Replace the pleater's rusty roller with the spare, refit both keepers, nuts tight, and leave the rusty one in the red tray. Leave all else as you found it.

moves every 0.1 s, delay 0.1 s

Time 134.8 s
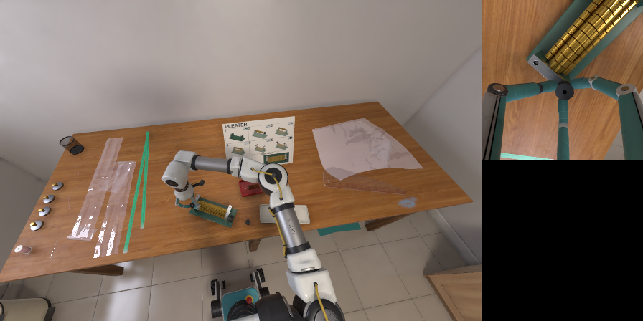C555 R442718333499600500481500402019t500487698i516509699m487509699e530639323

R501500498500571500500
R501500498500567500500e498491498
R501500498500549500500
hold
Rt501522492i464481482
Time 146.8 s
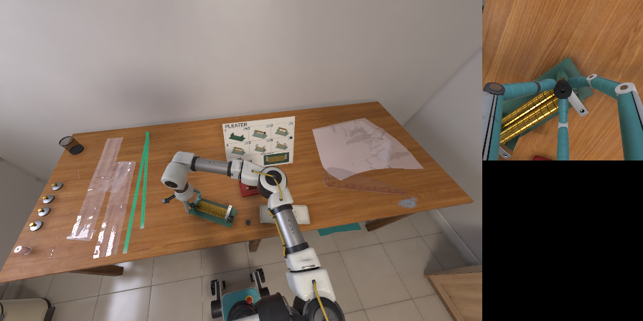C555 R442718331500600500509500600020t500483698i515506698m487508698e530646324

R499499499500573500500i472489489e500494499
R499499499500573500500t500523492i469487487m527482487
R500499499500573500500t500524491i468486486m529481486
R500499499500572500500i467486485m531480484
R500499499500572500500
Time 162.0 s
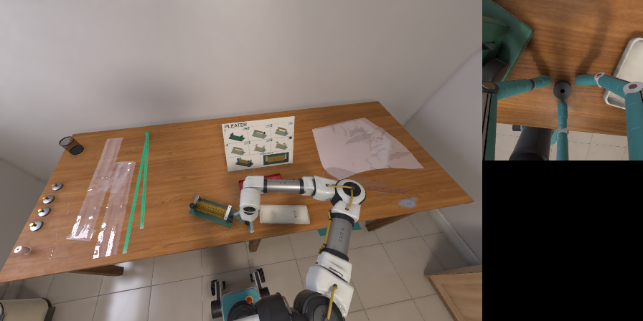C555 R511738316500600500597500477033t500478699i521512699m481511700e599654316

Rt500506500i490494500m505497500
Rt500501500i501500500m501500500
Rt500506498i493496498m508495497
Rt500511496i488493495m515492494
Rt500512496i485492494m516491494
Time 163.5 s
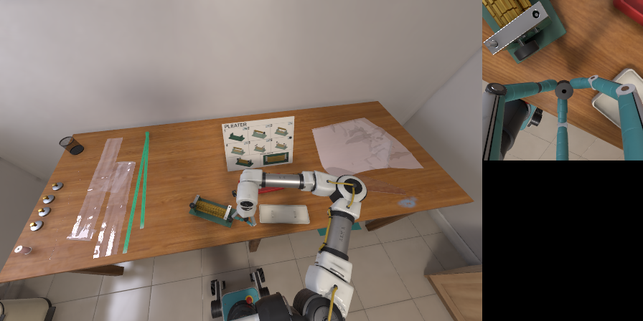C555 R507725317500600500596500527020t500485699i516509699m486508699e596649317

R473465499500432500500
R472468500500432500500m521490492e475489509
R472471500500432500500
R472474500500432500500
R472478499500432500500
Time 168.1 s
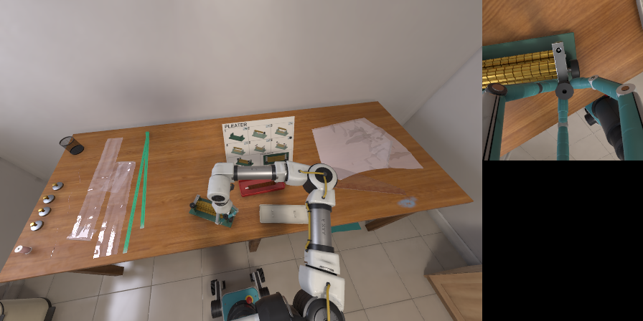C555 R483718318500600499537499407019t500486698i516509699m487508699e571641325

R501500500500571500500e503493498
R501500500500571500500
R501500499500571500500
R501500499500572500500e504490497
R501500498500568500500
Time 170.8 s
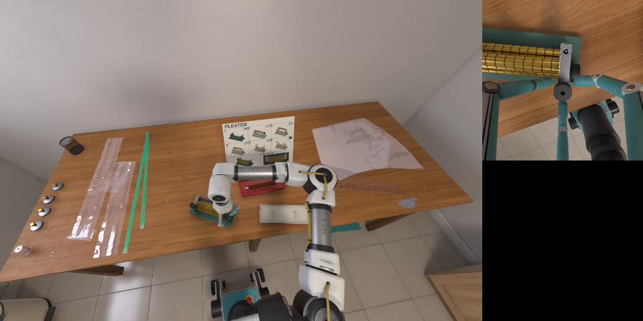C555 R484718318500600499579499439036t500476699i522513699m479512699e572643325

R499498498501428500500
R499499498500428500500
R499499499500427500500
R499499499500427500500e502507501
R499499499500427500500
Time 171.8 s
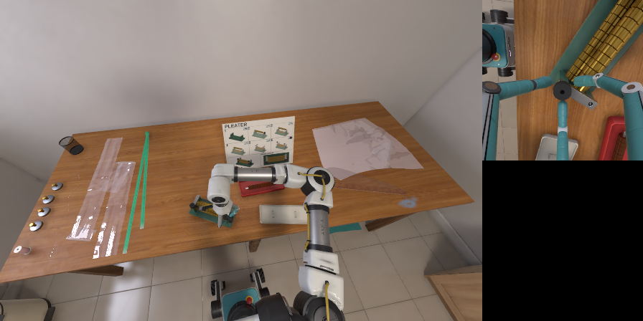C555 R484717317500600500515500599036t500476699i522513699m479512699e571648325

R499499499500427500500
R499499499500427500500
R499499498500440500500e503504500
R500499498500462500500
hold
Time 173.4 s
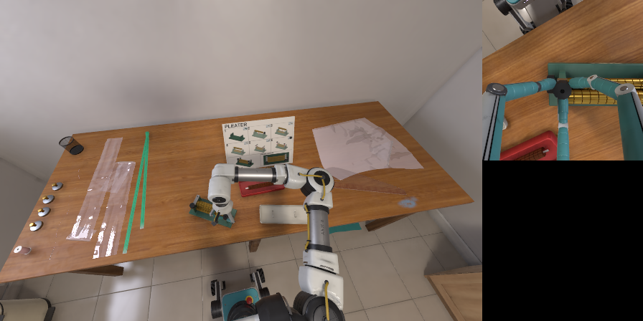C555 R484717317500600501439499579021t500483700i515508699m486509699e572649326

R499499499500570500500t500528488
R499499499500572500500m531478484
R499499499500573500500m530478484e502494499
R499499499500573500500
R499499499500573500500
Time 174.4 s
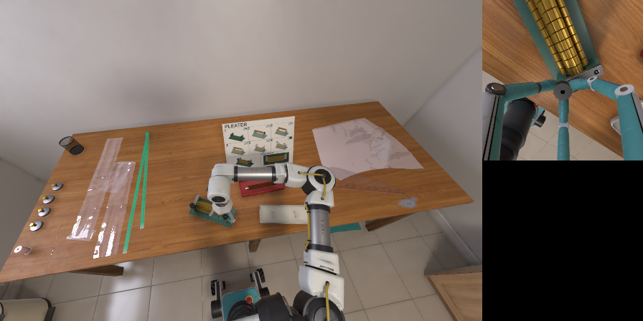C555 R484718317500600499598500519019t500485699i513509699m487510699e571645325

R499499499500573500500
R499498499500573500500e503493498
R499498499500573500500t500526490m529476484
R499499499500573500500
R499499499500573500500
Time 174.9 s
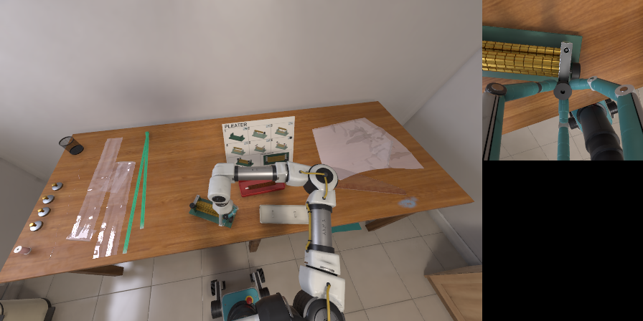C555 R484718317500600499558499418019t500484699i514509699m487509699e572642325

R499499499500573500500e502492498
R499499499500572500500
R499499499500572499500
R499499499500573500500m529475484e501489497
R499499499500573500500
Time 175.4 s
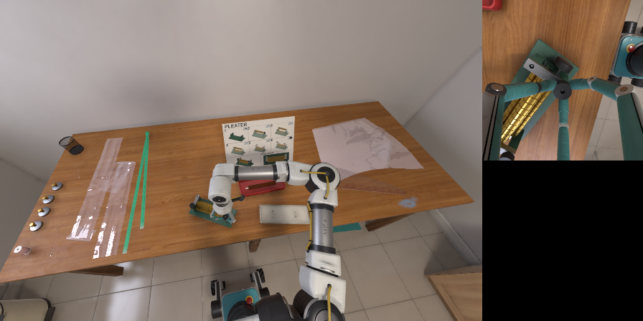C555 R484718317499600500469499405019t500484699i514509699m487509699e572639324

R499499499500569500500
R499499499500549500500
R499499500500527500500
hold
hold
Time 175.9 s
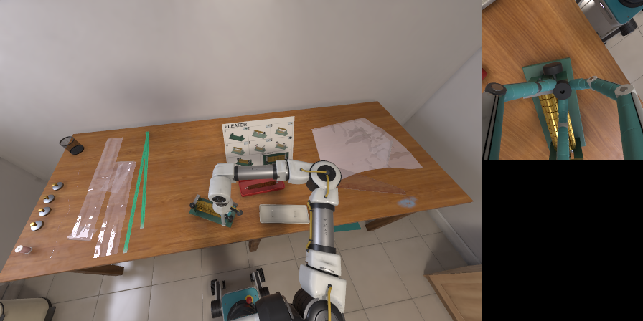C555 R483718318499600500412499452019t500484699i514508699m487508699e572636324

hold
hold
R499499499500499500500t500514495i484490493m515487493
R499499499500497500500t500501500i500500501m500500501
R499499499500491500500t500499500i501500500m499500500
R500499499500483500500t500499500i501501500m499501500
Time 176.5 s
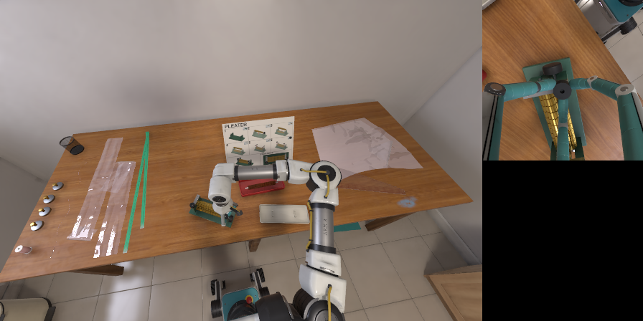C555 R483718318499600500414499449023t500482699i515509699m485509700e572636324

R500499499500465499500t500499499i501501499m499501499
R499499499500448499500t500498500i502501500m498501500
R499499499501435500500t500495500i505501500m495503500e501510502
R499499499500430500500
R500499499500428500500
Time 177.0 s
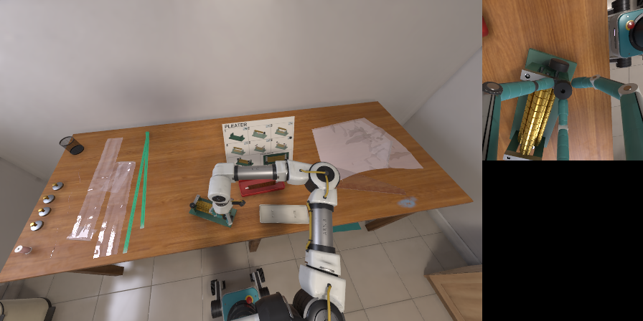C555 R484718317500600500467499405033t500477699i520511699m481512699e572638324

R499499499500428500500m498500500e502507501
R499499498500428500500
R499499498501427500500
R499499498501427500500
R499499499500427500500
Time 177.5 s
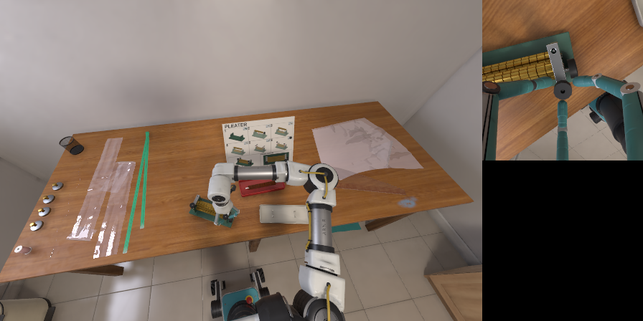C555 R484718317500600500565500424035t500476699i521512699m479512699e572642325

R499499499500428500500
R499499499500428500500e502507501
R499499499500428500500
R500499499500427500500
R499499499500427500500
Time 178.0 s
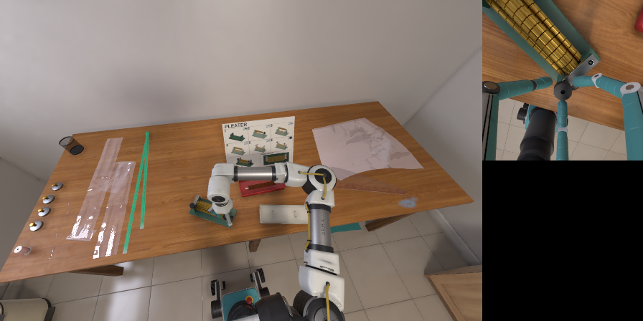C555 R484717317501600500599500517035t500476699i521512699m479512699e571645325

R500499499500427500500
R499499499500427500500e502505500
R499499498500428500500
R499499498500428500500
R500499498500428500500
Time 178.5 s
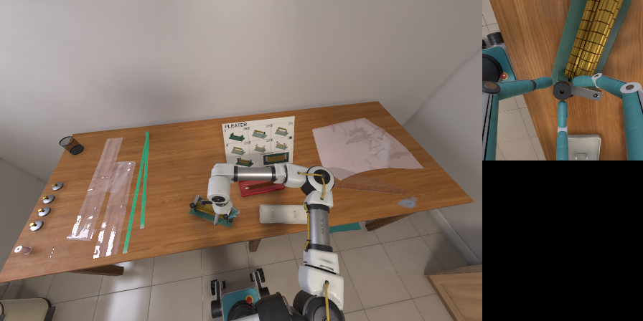C555 R484718317501600500535500594035t500476699i521512699m479512699e571647326

R500499499500427500500
R499499499500427500500e503505500
R499499499500427500500
R499499499500431500500
R499499499500451500500
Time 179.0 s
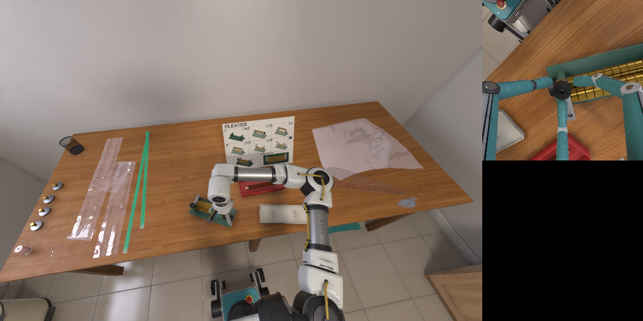C555 R484718318500600500445500584035t500476699i521512699m479512699e571649326

R500499499500473500500
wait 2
R499499499
hold
R499499499501501500500t500504500i496498500m504498500
R499499499501502500500t500510500i491495500m509495500
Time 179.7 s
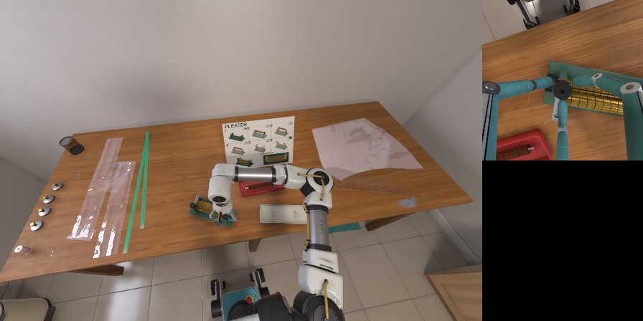C555 R484718318500600500421500561035t500476699i521512699m479512699e572651326

R499499499500506500500t500506500i495497500m506497500
R499499499500512500500t500505498i493496497m508496497
R499499499500525500500t500514494i482489492m518490492
R499499499500544500500t500524490i470483485m529483486e502497500
R499498499500559500500t500524490i468484485m528482486
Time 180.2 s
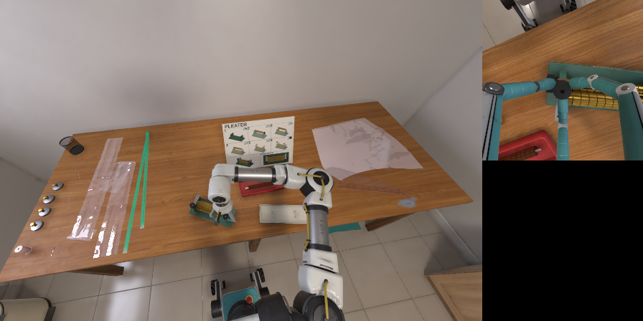C555 R484718317500600500433500575020t500483698i515507698m487509698e571650326

R499498499500568500500t500523491i468486485m527481486
R499498499500571500500
R499498499500572500500i468487486m527480486e502495499
R499498499500573500500
R499498499500573500500
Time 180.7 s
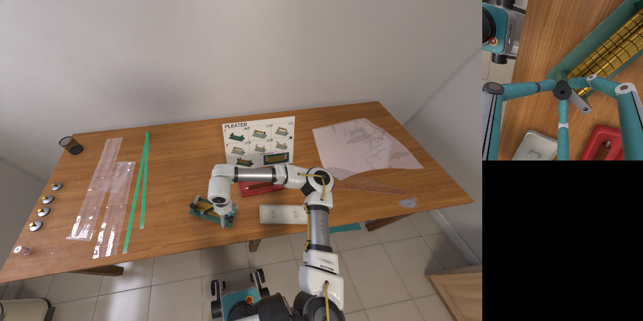C555 R484718317500600500523500597019t500484697i515506698m487509698e571647325

R499498499500573500500e502492498
R499498499500573500500
R499498499500573500500
R499498499500573500500t500522492i468488486m528480486
R499498499500572500500
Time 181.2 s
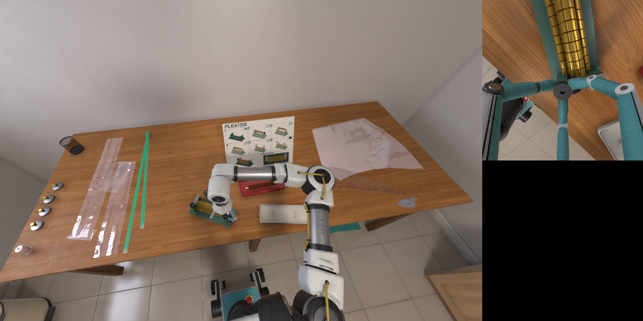C555 R484718318500600500596500528019t500484697i514507698m486509698e571646326

R499498499500572500500e503494499
R499498499500572500500
R499498499500573500500m528479485
R499498498500573500500
R499498498500573500500e502492498
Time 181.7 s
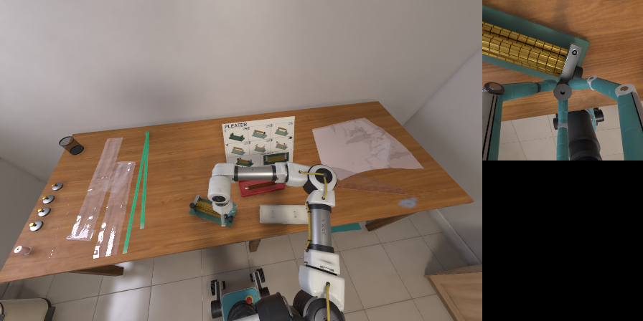C555 R484718317500600499573499432019t500484697i514508698m486508698e572642325

R499498498500573500500
R499498498500573500500
R498498499500573500500
R498498499500572500500e501491498
R498498499500572500500
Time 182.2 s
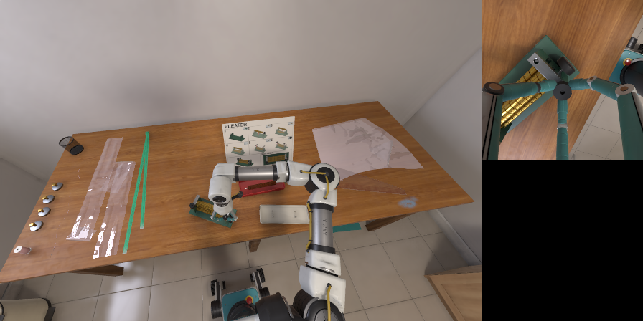C555 R484718317499600499478499402019t500484697i514508698m486508698e572639324

R498498499500572500500
R498498499500560500500
R498498499500539500500
hold
hold
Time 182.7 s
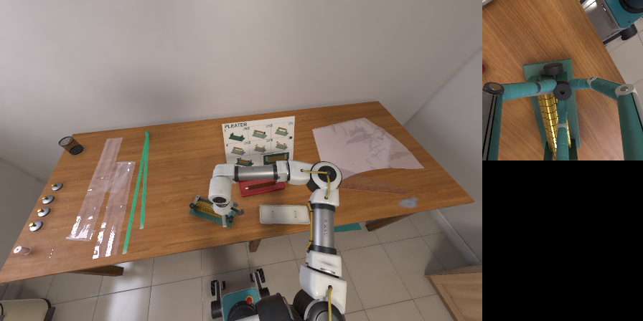C555 R484718316499600500415499448019t500484697i513508698m486508698e572636323

Rm529481485
hold
Rt500516494i477490490m523485489
R498498500500498500500t500506498i492496497m508495497
R499498500500496500500t500499500i501500500m499500500
R499498500500490500500t500499500i501501500m499501500
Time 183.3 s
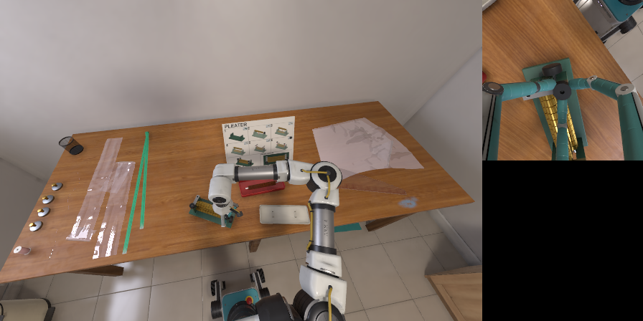C555 R483718317499600500412499452021t500482698i514508698m485508698e572636323

R499499500501483500500t500499500i501501500m498501500
R499499499501465499500t500499500i501501500m498501500e500502500
R499499499501448499500t500498500
R499499499500435500500t500499500
R500500499500430500500t500501500
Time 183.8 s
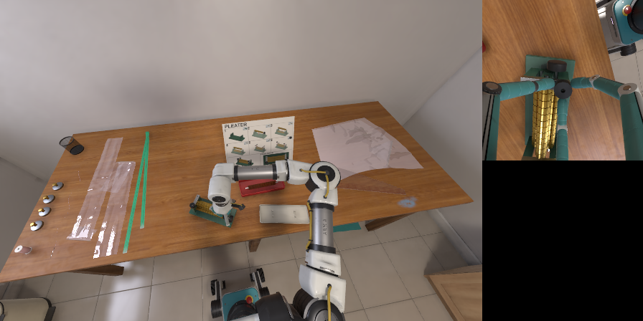C555 R483718318499600500449500414027t500479698i517510699m482509699e572638325

R500500499500428500500
R500499499500427500500
R499499498501427500500t500499500i502501500m498501500e501507501
R499499499501427500500t500497501i503502500m497502500
R499499498501427500500
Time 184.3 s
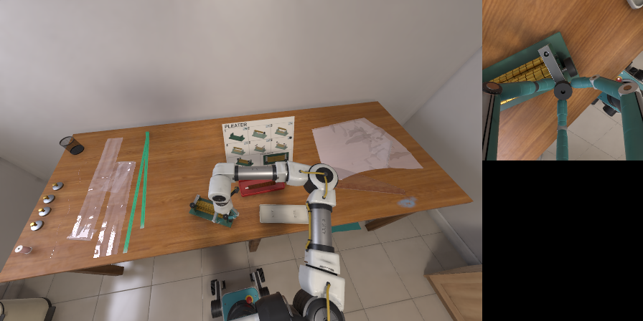C555 R484718318500600499538499408028t500480698i518510699m481510699e572642325

R499499498500427500500t500497501i502501501
R499499499500428500500m499501501
R499499499500428500500t500498501
R499499499500428500500e501506501
R499499499501427500500
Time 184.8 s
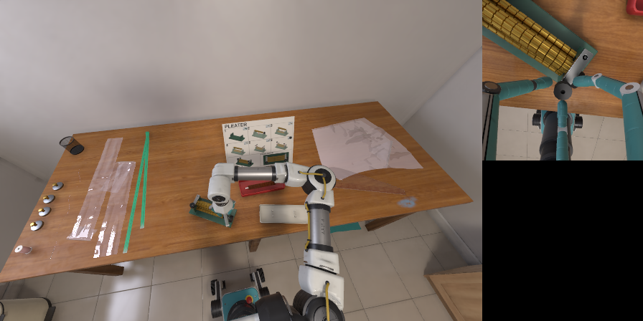C555 R483718317500600499600500497036t500476700i521512700m479512700e571646325

R500499499501427500500
R500499499501427500500
R500499499500428500500
R499499499500428500500e501505500
R499499499500428499500
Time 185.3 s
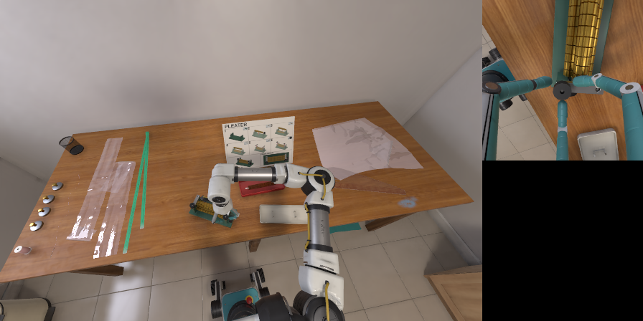C555 R484718317500600500554500584036t500476700i521512700m479512700e572648326

R499499498500427500500
R499499498500427500500
R499499499500427500500
R500498499500428500500e503504500
R499499499500431500500
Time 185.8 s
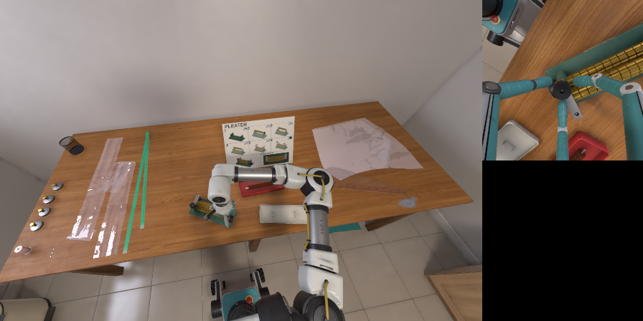C555 R484718317500600500463500593036t500476700i521512700m479512700e571649326

R499499499501451500500
R499499499501473500500
hold
R500499499500497500500
hold
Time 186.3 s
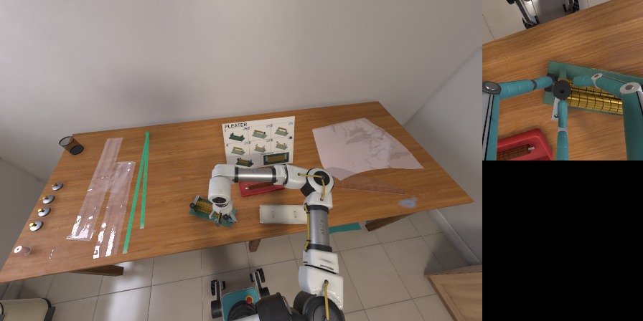C555 R484718317500600501421499561036t500476700i521512700m479512700e572650326

hold
hold
R499499498500502500500t500506500i495497500m505497500
R499499498500504500500t500512500i490494500m510494500
R499499498500509500500t500505498i495497498m506497498
R499499499500517500500t500512495i485491494m516491494
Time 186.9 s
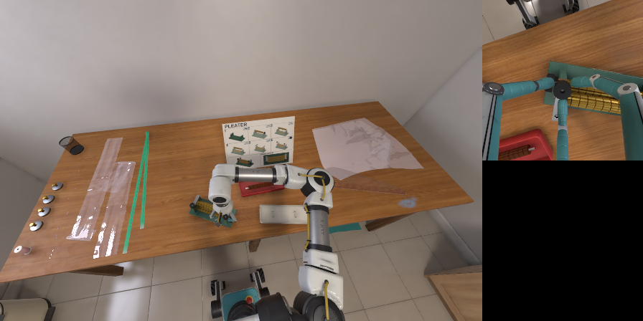C555 R484718317499600500422499563023t500483700i515509700m484509700e572650326

R499499499500534499500t500521491i473485487m527484487
R499498499500552500500t500527490i467482484m532480484
R499498499500565500500t500526490e501494499
R499498499500570500500
R499498499500572500500
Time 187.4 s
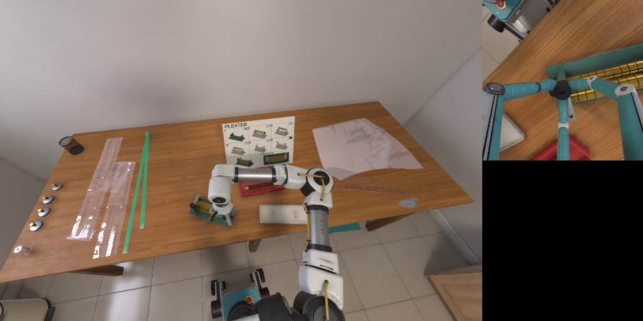C555 R484718317500600500463500593019t500484698i514508698m487509699e572649325

R499498499500572500500m530479485
R499498499500573500500
R499498499500573500500e501494499
R499498499500573500500
R499498499500573500500i470481485
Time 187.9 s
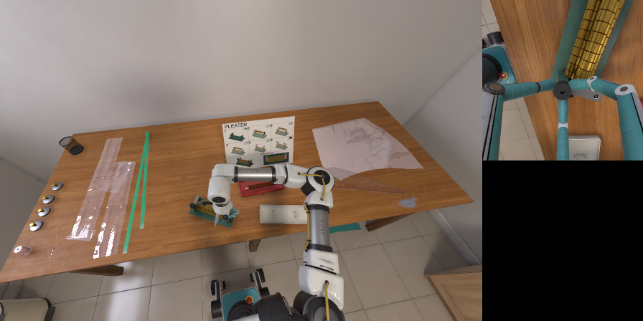C555 R484718317500600500561500579019t500484698i513508698m486509699e571647325

R499498499500573500500
R499498499500572500500e502492498
R499498499500572500500m530478485
R499498499500572500500
R499498499500573500500
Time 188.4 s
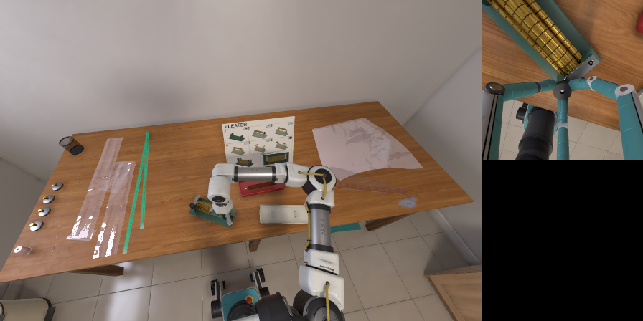C555 R484718317500600499597500478019t500484698i513508698m486509699e572644325

R499498499500573500500
R499498499500573499500
R499498499500573499500e502490498
R499498499500573500500t500525491i470480485m529477484
R499498499500573500500
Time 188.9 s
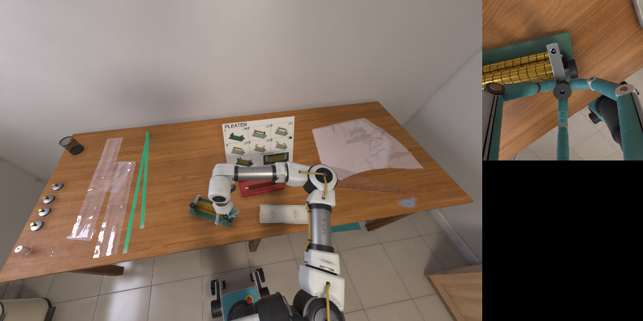C555 R484719317500600499539499408019t500484698i513508698m486509699e572642325

R499498499500573500500
R499498500500572500500
R499498499500572500500e501491498
R500498499500569500500i467482484
R500498498500550499500
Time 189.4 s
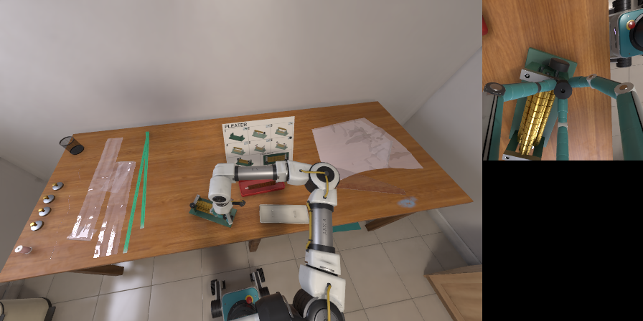C555 R483718317499600500433499426019t500484698i516505699m488507698e572637324

R500498498500528499500t500525491i464486484m525478486
hold
Ri462489484m523476486
hold
Ri461489483m522475486
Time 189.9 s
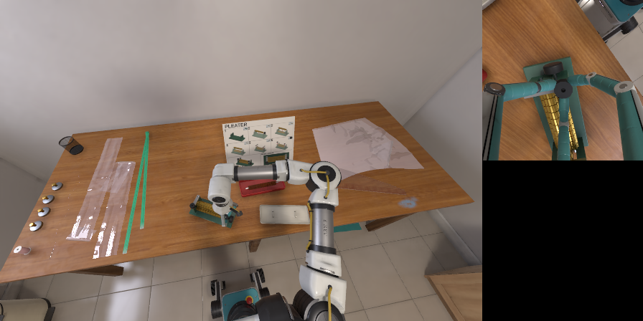C555 R484718317500600500412500452019t500484698i518504699m489508698e572636323

Rt500513496i480494493m512487494
Rt500499500i500499500m501500500
Ri501500500m500501500
R501498497500500500500t500499500i501500500m499501500
Rt500499500i501501500m499500500
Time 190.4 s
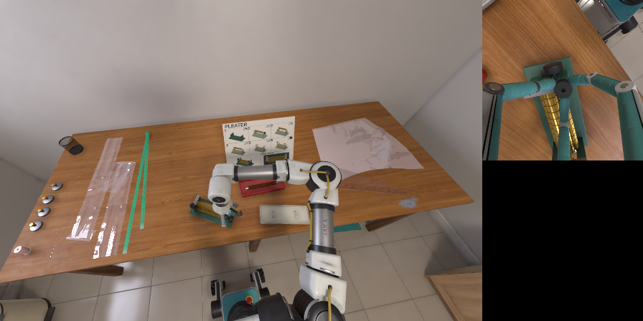C555 R484718317500600500412500452023t500482698i519504699m488510699e572636323

R500499498t500498500i502501500m499500500
Rt500490500i507506500m490504499
Rt500485500i510510500m483507499
Rt500482501i513512500m480509500
Rt500482501i514512500m483509501
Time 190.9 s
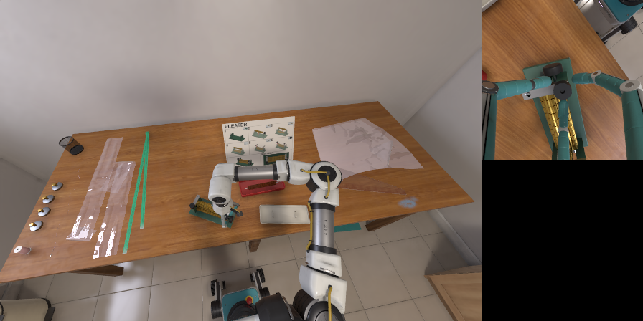C555 R484718317500600500412500452043t500471699i526510699m477514698e572636323

Rt500483501i515511500m486508501
Rt500484500i514510500m487508500
R499499499t500491500m491505500
hold
Rt500499500
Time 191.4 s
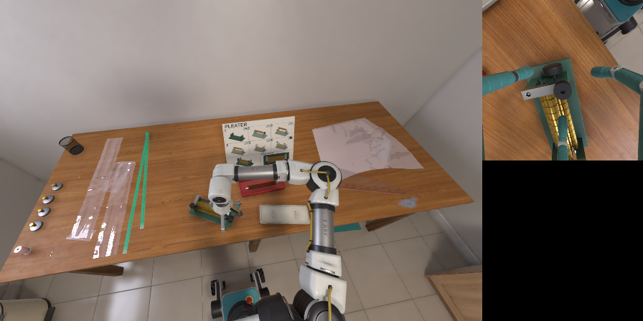C555 R484718317500600500412500452098t500445700i548528699m452528699e572636323

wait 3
R499495499
R499488499
R499479499500498500500
R499471498500493500500
R500461498500483500500
